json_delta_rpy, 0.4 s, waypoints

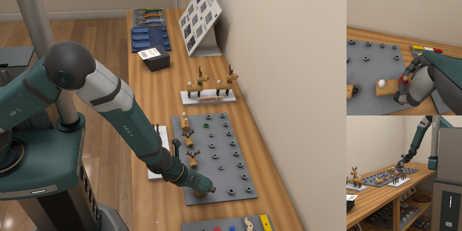R 110 575 867, -31 18 -93, 56 83 -3, 11, tips 16 26 106, 19 59 109, 6 45 64. Base. Camera 595 404 1707, -70 10 -71, 13 99 2

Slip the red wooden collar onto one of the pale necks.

{"arm": {"position": {"x": -0.1, "y": 0.4, "z": -8.3}, "grip": 0.08, "thumb": {"thumb_x": -0.3, "thumb_y": 1.5, "thumb_z": -1.0}, "index": {"index_x": -0.2, "index_y": -3.8, "index_z": -2.3}, "middle": {"middle_x": 0.0, "middle_y": 0.1, "middle_z": 0.0}}, "base": {"forward": 0.2, "left": 0.0, "turn_left": 0.0}}
